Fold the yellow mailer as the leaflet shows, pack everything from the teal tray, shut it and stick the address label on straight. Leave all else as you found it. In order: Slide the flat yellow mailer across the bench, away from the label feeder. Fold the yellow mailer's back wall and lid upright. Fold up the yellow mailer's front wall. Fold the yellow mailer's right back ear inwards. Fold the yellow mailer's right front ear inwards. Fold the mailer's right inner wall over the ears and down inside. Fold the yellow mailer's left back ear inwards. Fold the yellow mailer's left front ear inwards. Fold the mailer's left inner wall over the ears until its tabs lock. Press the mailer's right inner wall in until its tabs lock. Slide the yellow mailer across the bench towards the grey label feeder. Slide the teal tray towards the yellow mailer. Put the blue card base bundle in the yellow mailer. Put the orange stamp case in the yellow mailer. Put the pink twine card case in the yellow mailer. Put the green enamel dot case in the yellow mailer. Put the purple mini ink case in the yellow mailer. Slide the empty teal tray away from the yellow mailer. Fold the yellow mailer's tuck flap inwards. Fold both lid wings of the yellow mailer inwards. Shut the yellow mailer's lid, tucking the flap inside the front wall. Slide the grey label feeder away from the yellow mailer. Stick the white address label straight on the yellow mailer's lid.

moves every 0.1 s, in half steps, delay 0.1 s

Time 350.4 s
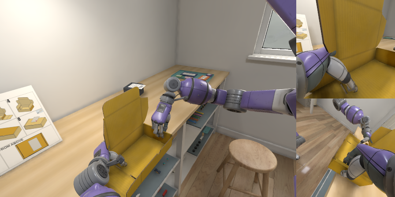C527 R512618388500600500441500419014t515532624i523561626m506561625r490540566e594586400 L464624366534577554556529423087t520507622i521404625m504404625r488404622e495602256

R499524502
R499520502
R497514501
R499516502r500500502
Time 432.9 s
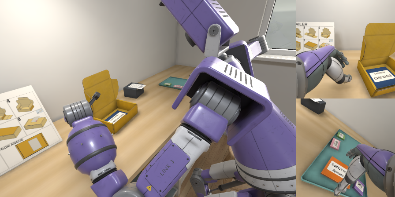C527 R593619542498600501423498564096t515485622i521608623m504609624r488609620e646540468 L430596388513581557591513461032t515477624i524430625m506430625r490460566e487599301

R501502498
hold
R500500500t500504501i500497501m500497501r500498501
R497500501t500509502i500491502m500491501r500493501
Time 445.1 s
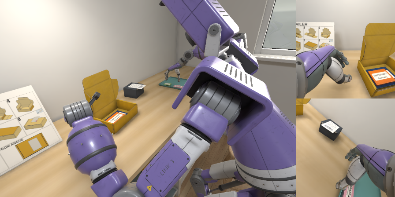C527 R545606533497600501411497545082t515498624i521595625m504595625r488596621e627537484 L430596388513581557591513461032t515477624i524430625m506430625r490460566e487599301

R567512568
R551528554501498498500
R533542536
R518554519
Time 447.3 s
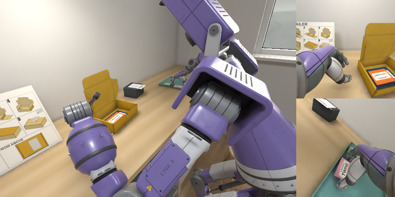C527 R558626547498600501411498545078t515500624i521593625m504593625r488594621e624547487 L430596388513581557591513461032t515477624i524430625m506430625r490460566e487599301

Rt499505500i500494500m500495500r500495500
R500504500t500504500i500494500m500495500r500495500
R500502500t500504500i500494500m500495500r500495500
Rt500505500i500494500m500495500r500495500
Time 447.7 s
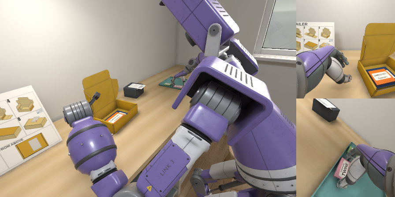C527 R558626547498600501411498545072t515501624i521588625m504589625r488590621e624547487 L430596388513581557591513461032t515477624i524430625m506430625r490460566e487599301

Ri500494500m500495500r500495500
Rt499501500i500499500m500495500r500495500
Rm500495500r500495500
Rt500508501i500497500m500499500r500495500
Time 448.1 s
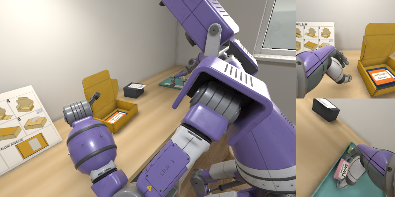C527 R558626547498600501411498545068t516501624i521584625m504584625r488584621e624547487 L430596388513581557591513461032t515477624i524430625m506430625r490460566e487599301

Rt500514501i500494500m500499500
Rt500519500i500491500m500498499
Rm500496499
hold
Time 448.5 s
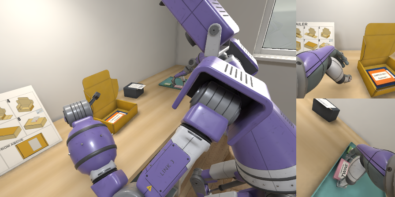C527 R558626547498600501411498545066t515502624i521583625m504584626r488579621e624547487 L430596388513581557591513461032t515477624i524430625m506430625r490460566e487599301

hold
R499500502t501516500
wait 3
R500498500
R500492500
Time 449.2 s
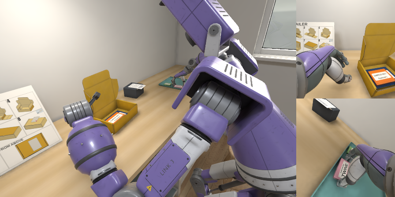C527 R558626547498600501411498545065t515503624i521583626m504584625r488579621e624547487 L430596388513581557591513461032t515477624i524430625m506430625r490460566e487599301

R500480500
R498468499
R498446499
R498430495
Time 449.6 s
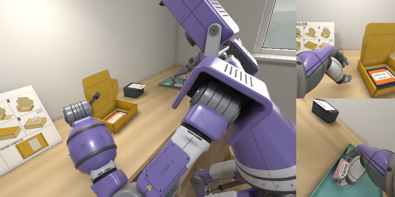C527 R558622547498600502410497545065t515503624i521584626m504584625r488579621e625545486 L430596388513581557591513461032t515477624i524430625m506430625r490460566e487599301

R483426480
R463438460
R442462443
R429482431
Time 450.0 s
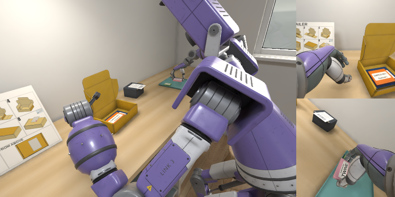C527 R554608543498600502411497545065t515504624i521584626m504584625r488579621e628539484 L430596388513581557591513461032t515477624i524430625m506430625r490460566e487599301

R422494423499500502500
R421498421
R421498419
R424500422
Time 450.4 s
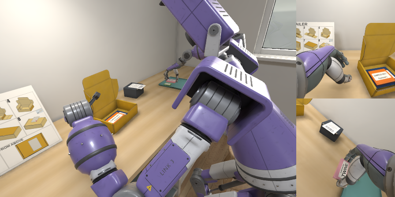C527 R538606527498600502411497545065t515504624i521584626m504584625r488579621e626538485 L430596388513581557591513461032t515477624i524430625m506430625r490460566e487599301

R421500421499502502500
R422498423
R422498423
R422498422
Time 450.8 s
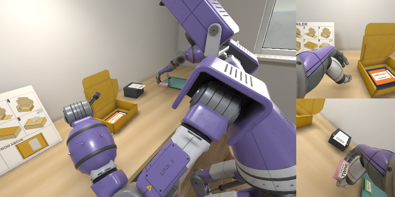C527 R522606511497600502411497545065t515504624i521584626m504584625r488579621e619548490 L430596388513581557591513461032t515477624i524430625m506430625r490460566e487599301

R422498422e422586519
R422498422
R422498422500500500500
R421500421
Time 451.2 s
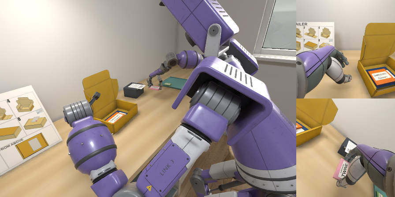C527 R504605493497600501411496546065t515504624i521584626m504584625r488579621e598570494 L430596388513581557591513461032t515477624i524430625m506430625r490460566e487599301

R424500422
R424500422
R422500422
R421500421e389526470
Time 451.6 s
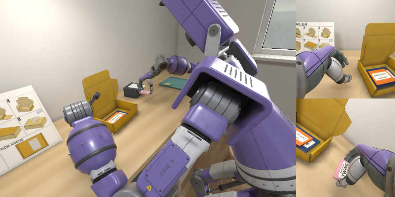C527 R490605479497600501411497546065t515504624i521584626m504584625r488579621e581579492 L430596388513581557591513461032t515477624i524430625m506430625r490460566e487599301

R422500422502502501500e393516465
R424498422
R423500420
R422500422
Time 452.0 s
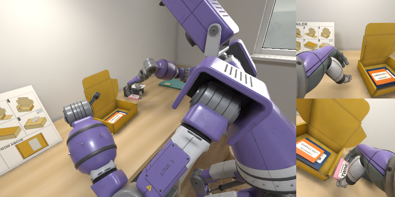C527 R471605460497600502412496547065t515504624i521584626m504584625r488579621e553584482 L430596388513581557591513461032t515477624i524430625m506430625r490460566e487599301

R422500422
R427504426e422494443
R443524441e446502453
R464548463e477516468
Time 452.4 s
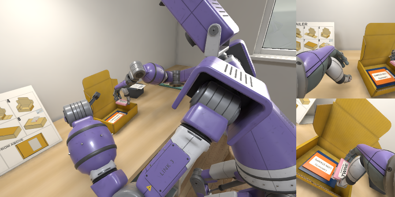C527 R455606444497600502412497547065t515504624i521584626m504584625r488579621e537584471 L430596388513581557591513461032t515477624i524430625m506430625r490460566e487599301

R485564485
R497564497
R500554500
R502538501
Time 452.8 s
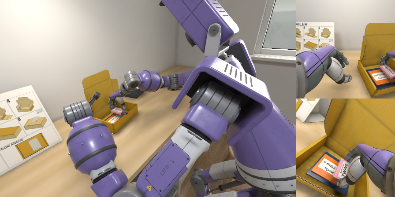C527 R452618441497600502412496547065t515504624i521584626m504584625r488579621e538590468 L430596388513581557591513461032t515477624i524430625m506430625r490460566e487599301

R500518500
hold
Rt502515500i499490499
hold
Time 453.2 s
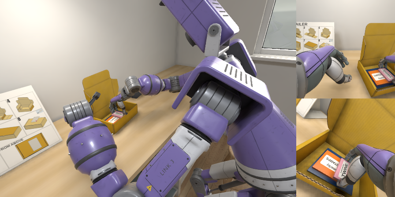C527 R452622441497600502412496547065t515504624i521584626m504584625r488579621e539591468 L430596388513581557591513461032t515477624i524430625m506430625r490460566e487599301

R500500500500502500500t502512500i499493499m500496499
R500498500t500504500i500498500m500499500
R500496500t499500500i501501500m500501500r500501500
R500484500t499499500i501501500m500502500r500502500
